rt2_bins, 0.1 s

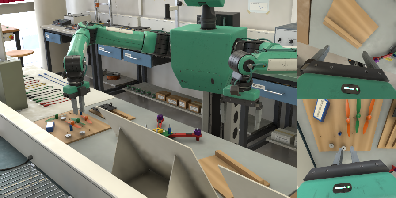R 649 -314 107, 0 0 -100, -100 7 0, 25. L 564 383 171, 0 0 -100, -3 -100 0, 110. Base. Camera 1688 824 680, -76 -56 -33, -58 81 -4

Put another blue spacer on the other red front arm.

0 131 119 120 127 127 127 196 128 128 128 128 128 128 0 128 128 128
